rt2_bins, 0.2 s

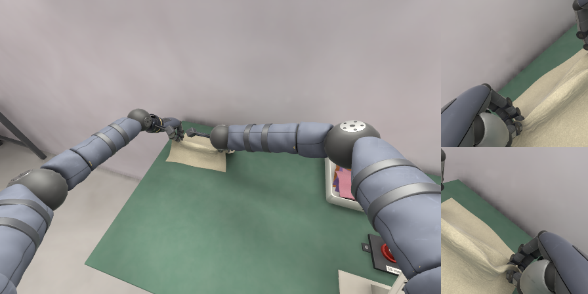R 645 -3 69, 6 5 -100, 98 -21 5, 0, tips 16 45 122, 21 58 126, 3 55 125, -13 49 121, -27 51 109. L 706 178 65, 4 -9 -99, -88 47 -8, 0, tips 16 -46 122, 23 -56 126, 4 -54 124, -13 -49 121, -27 -50 109. Base. Head 0 48. Camera 129 0 661, 67 0 -74, 0 -100 0

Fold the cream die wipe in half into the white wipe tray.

0 128 127 136 128 128 128 255 128 128 128 128 128 128 128 128 128 128 128 128 128 128 128 128 128 136 129 128 128 255 128 128 128 128 128 128 128 128 128 128 128 128 128 128 128 128 128 128 128 128
